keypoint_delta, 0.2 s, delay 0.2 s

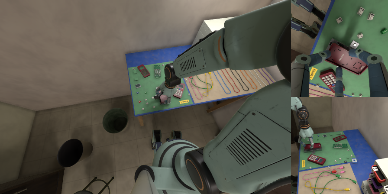R 124 571 259, 0 100 0, -18 0 98, 50, tips 0 -31 146, 30 16 147, -30 16 147. Base. Camera 619, 0 91 41, 100 0 0

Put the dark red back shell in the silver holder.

R500509501497500516503500484t500504499i491496498m509496498 B500500500
